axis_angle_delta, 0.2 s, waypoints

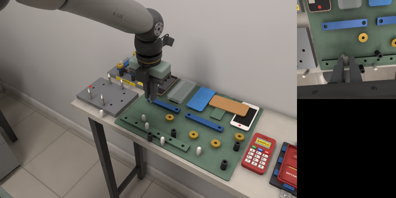R 558 -148 957, 0 -1 -100, 0 -100 1, 10. Base. Camera 98 -479 1439, 60 45 -66, 57 -82 -4

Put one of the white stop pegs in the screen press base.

position: 0.2 5.2 0.0; rotation: 1.00 -0.02 -0.03 0.1; gripper: 0.0
base: 0.0 0.0 0.0
